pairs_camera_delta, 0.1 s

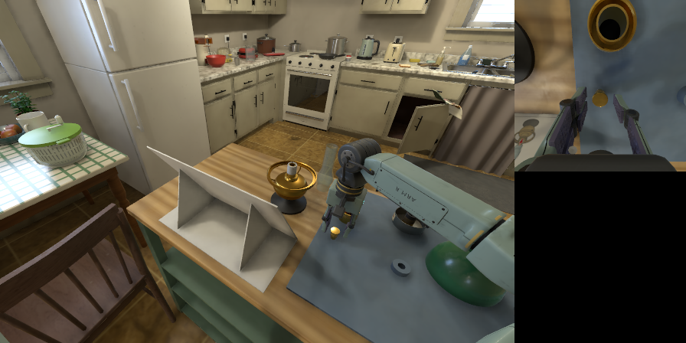R 232 163 645, 0 81 58, 84 32 -44, 44. Base. Head 29 35. Camera 1365, 0 -81 -58

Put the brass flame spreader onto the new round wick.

position x=+0 y=+10 z=+7 rotation rx=+0.1 ry=+0.0 rz=+0.0 | base forward=+0 left=+0 turn_left=+0.0
